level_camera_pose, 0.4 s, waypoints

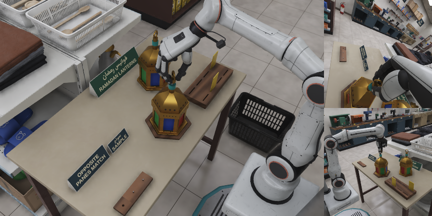R 81 779 839, 1 100 0, -97 1 -23, 13, tips 22 48 176, 34 83 178, 8 81 177, -14 61 80, -31 59 72. Base. Camera 1059, 4 75 66, 100 -5 0
R520695460501600500403501477013t500500500i500500500m500500500r500500500l500500500 B500500500

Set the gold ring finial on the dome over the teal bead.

R520696460502600500403502476000t500508498i500496499m500495498l501500500
